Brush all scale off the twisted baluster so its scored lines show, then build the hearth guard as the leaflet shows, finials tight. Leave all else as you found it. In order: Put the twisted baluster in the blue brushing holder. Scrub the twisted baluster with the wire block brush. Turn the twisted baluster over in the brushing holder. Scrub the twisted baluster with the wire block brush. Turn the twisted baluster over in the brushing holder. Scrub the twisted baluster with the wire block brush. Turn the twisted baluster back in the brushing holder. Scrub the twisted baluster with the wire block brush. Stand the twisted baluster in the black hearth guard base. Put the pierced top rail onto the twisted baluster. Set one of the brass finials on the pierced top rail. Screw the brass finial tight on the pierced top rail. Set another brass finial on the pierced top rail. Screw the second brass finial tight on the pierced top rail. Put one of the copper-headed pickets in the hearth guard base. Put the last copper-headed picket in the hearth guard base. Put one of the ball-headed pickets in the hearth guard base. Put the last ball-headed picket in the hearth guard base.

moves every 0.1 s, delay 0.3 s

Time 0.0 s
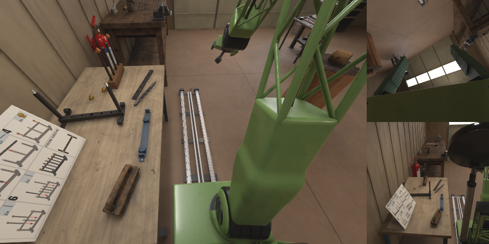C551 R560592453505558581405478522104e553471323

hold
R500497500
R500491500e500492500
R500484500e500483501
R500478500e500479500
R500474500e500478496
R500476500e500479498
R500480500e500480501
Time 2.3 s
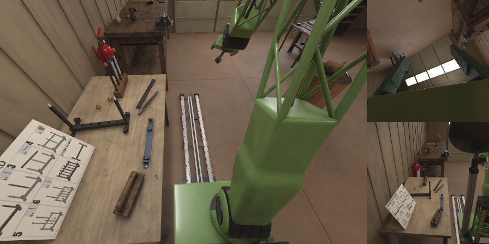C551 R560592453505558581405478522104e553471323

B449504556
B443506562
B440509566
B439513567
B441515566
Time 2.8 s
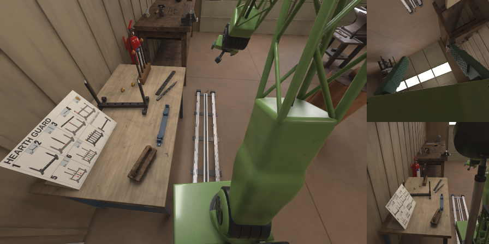C551 R560592453506558581405478522104e556471326

B446517563
B452518557
B460517548
B470515538
B480511526
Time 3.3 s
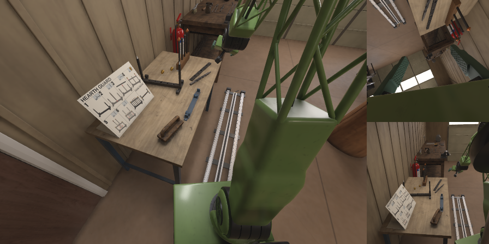C551 R560592453506558581405478522104e556471326

B489506514
R501500500
hold
hold
hold
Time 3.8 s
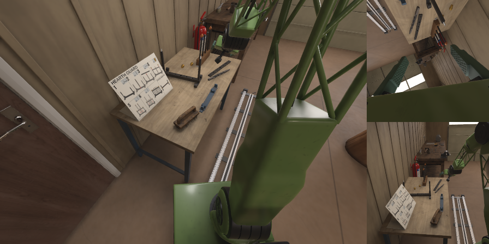C551 R560592453506558582405478522104e553471324

hold
hold
R506517519493502504460
R513535538486505507460
R516544547484506507460
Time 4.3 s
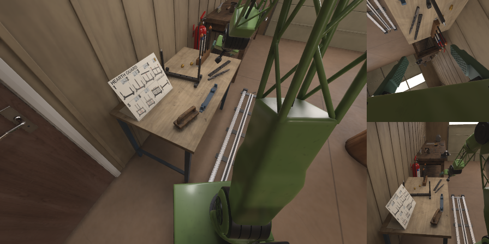C551 R560592453505558581405478522104e553471323

R515538542485506507460
R514533537487506506460
R512530533489505505471
R511527531490505504500
R513532536488507504500
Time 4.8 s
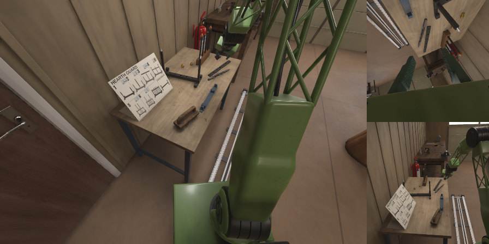C551 R567610473505577564411475537055e557481346

R515537541486508504500
R516538544487508504500
R515537544488508503500
R514537542488509502500
R513537541489509502500
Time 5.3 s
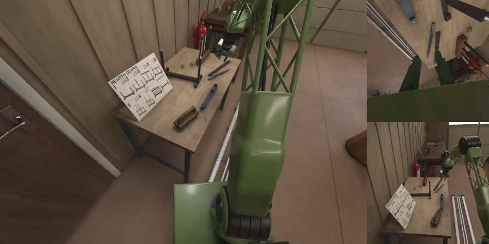C551 R573626491504589546417477552033e562498372

R511536539490508501500
R509536537490507501500
R506535535492507500500
R506534533493507499500
R504533531494507499500
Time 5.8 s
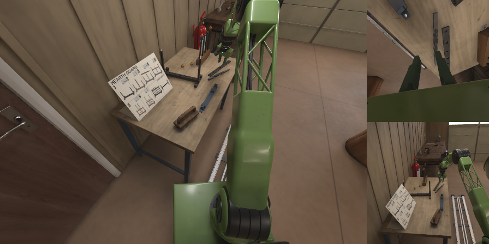C551 R581649517506598521429489570033e566527401

R505536528495506500500
R504534522496505500500
R502521512
R500506503
hold
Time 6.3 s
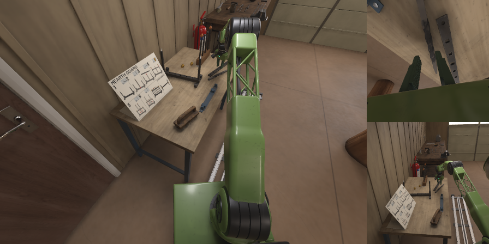C551 R584668533508599507439499579033e568560421

hold
hold
hold
hold
R501500501
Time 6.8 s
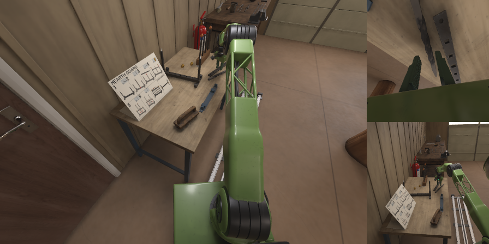C551 R585671535508599506440500580033e568567424

hold
R500500500
hold
hold
R501512501
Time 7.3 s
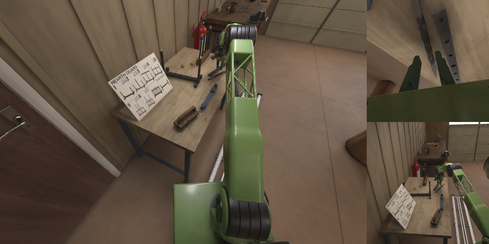C551 R585671536508599506440500580033e568568424

R503530502
R504540502
R503535502500500499500
R502523501
R500511501
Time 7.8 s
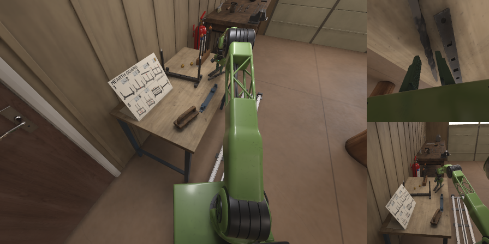C551 R585677536508599506440500580033e569571426

R500502500
R500501500500500500466
hold
hold
hold
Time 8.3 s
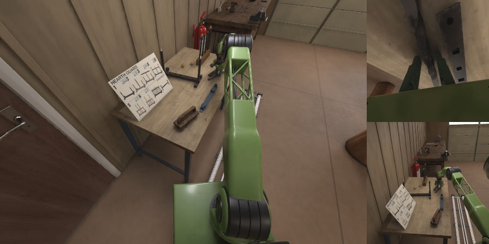C551 R586688537509599506440500580033e569578428

hold
hold
hold
hold
R499483495
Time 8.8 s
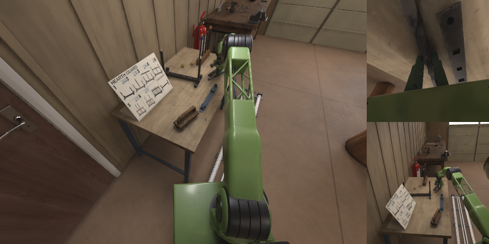C551 R586689537509599506440501580020e569578428

R499468487500498499500
R497462470499495498500
R494470455497493497500
R491477448497492496500
R487482445497491495500
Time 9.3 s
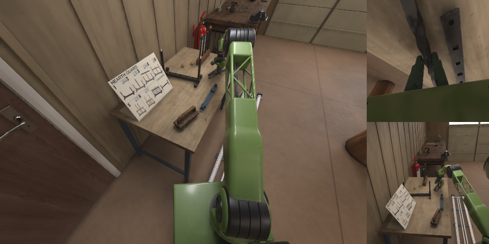C551 R586682534509599506439501579020e569571425

R481489445496491495500
R476493445496492496500
R474498445496492496500
R473499445495491496500
R473499446495491496500
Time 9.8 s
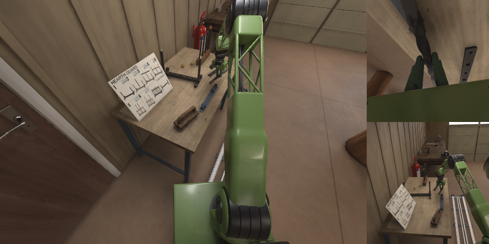C551 R580672506516599504428509568020e562541411

R473499446495492496500
R473499445495492496500
R473500447496492496500
R479507459497493497500
R487516475497496499500
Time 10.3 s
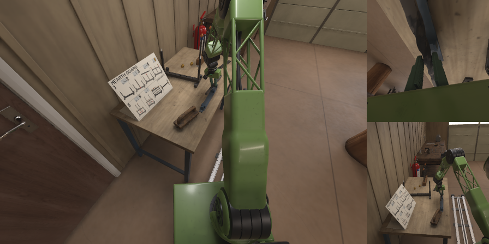C551 R564672473524597500418521553020e551524399

R494514489
R499504496
hold
hold
hold
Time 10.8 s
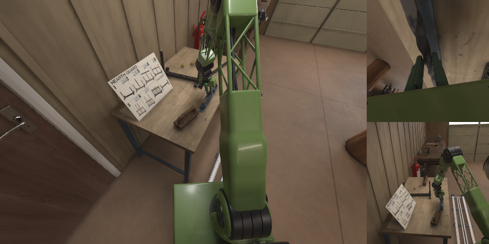C551 R556677457528596497414526545020e543520395

hold
R500503500498499496500
R500506500497499493500
R499507500498500495500
R499505498
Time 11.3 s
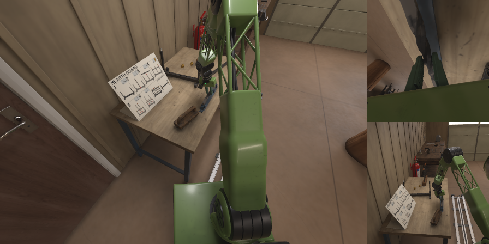C551 R556677457528596497415526545020e543520395

R498503499502500503500
R496502500504500507500
R498501501505500511500
R498502501506500513500
R499503501507500514500
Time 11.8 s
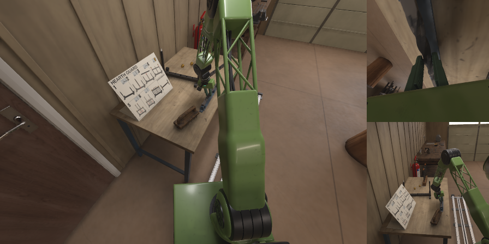C551 R555681457531595497415529544020e540523398

R499503501507500513500
R500501502505500508500
hold
hold
R500499500
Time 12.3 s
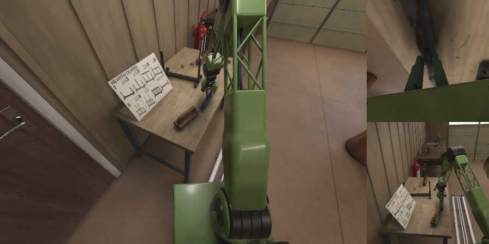C551 R555683457509599507411505546020e550520395

hold
hold
hold
R500500500500500500510
hold
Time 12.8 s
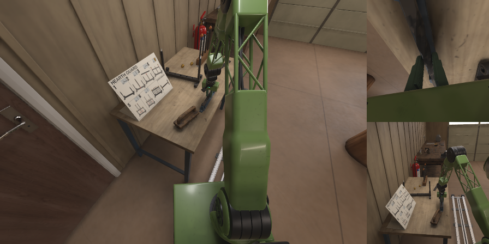C551 R555683457507599509411502546020e551519395

hold
hold
hold
hold
hold
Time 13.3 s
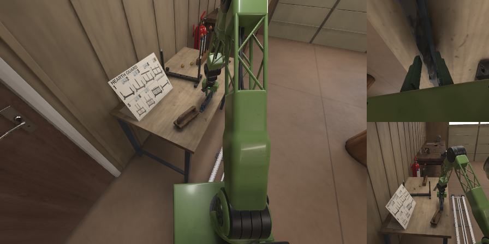C551 R555683458507599509411502546030e551519395

hold
R499501500
hold
hold
hold
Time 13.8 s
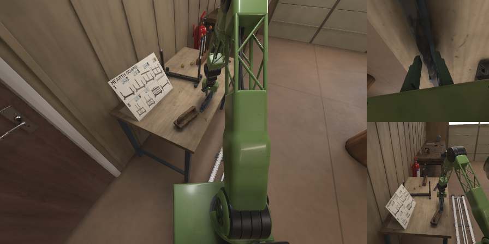C551 R555683457507599509411502546030e551519395

R500482494500501500500
R499465486
R499457473500503500500
R499462464499505499500
R496464458499505499500
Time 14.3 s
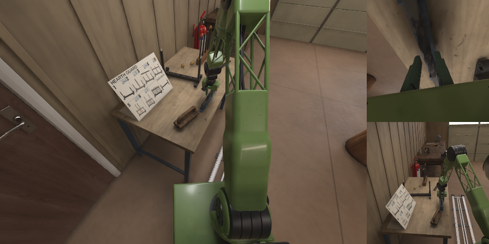C551 R554677456507599509412502547030e550517393

R489468458499505499513
R480477460499506499500
R472485461498506499500
R463493463498505499500
R456497464499505499500
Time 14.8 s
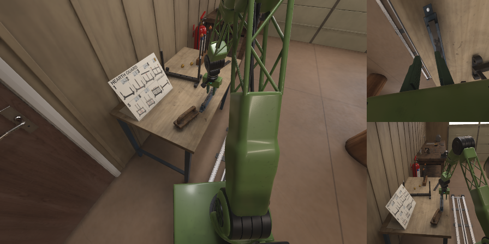C551 R551658435509599508416503555035e548498372

R453500464499506499500
R454500464499506499500
R454500465499505499500
R455502466499505499500
R464508472499504500500
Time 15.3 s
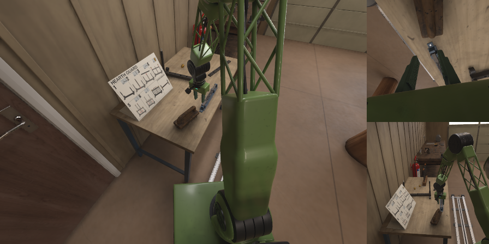C551 R528655415512599506423506564043e534490360

R476513481500503500500
R489510491
R496503497
R500500500
hold
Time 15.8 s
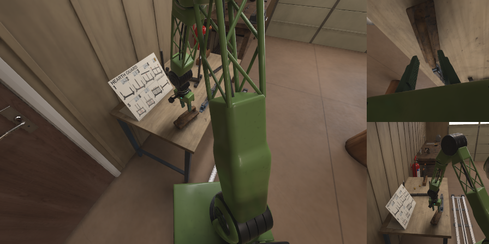C551 R510658401514599505428507569043e518489354

hold
hold
R502513501
R504525502
R503527503499500501500
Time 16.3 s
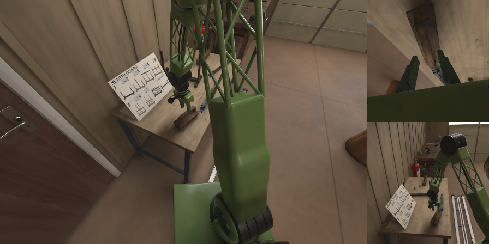C551 R509658400514599505428507569043e517490355

R503521500
R502513500
R501506500
R501501500
hold
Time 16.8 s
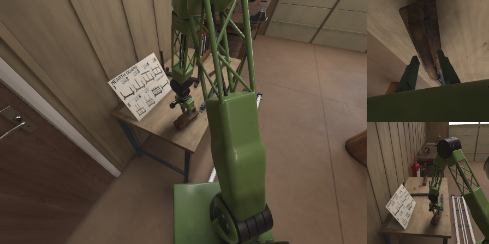C551 R511669401513599504428507569043e515496364

hold
R500500500500500500460
R500500500500500500460
R500500500500500500460
R500500500500500500467
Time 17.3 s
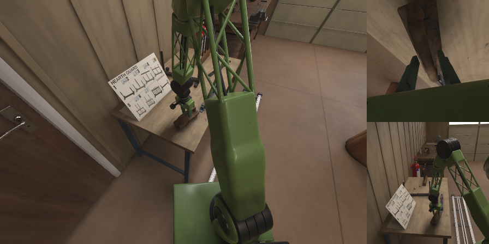C551 R511671401513599504428507569043e515498366

hold
hold
hold
hold
R500478500500499500500
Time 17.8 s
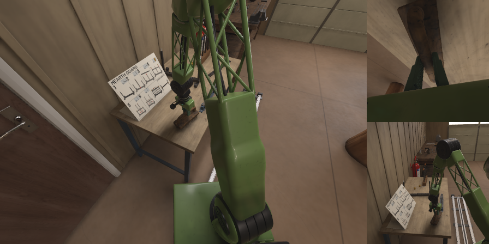C551 R511671401513599504428507569021e515498366

R501458502500498500500
R511457513500496500500
R522473529500494500500
R532486541500494500500
R537493547501494500500
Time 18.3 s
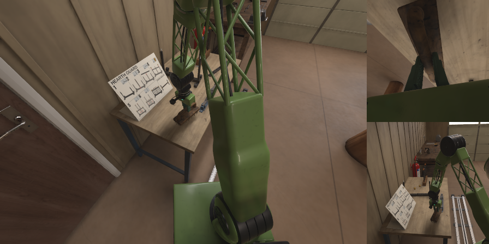C551 R512659402513599504426507567021e518492359

R538498550500494500500
R539498550500493499500
R539498550501493499500
R539499550501493500500
R540498551501494500500
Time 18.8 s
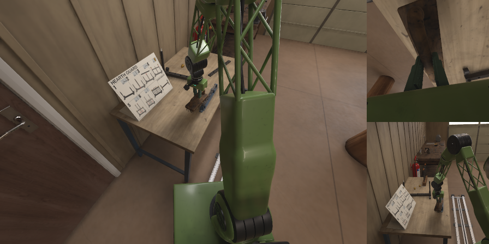C551 R531653426512599505419507558021e532491362

R538500548501494500500
R527509535500495500500
R516517521
R507513510501499499500
R502504502
